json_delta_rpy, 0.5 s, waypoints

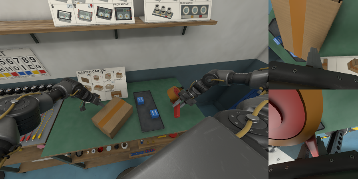R 327 -490 179, 13 61 -78, -62 -57 -54, 22. L 618 -45 144, -12 -47 -87, 84 42 -34, 0. Base. Head -29 45. Camera 121 -41 755, 61 -34 -71, -49 -87 0

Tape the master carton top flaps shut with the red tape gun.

{"right": {"position": {"x": -21.2, "y": -132.1, "z": -92.1}, "rotation": {"roll": -15.8, "pitch": 12.2, "yaw": 13.0}, "grip": 0.00}, "left": {"position": {"x": 0.0, "y": 0.4, "z": -0.1}}, "base": {"forward": 0.1, "left": 0.0, "turn_left": 0.0}}
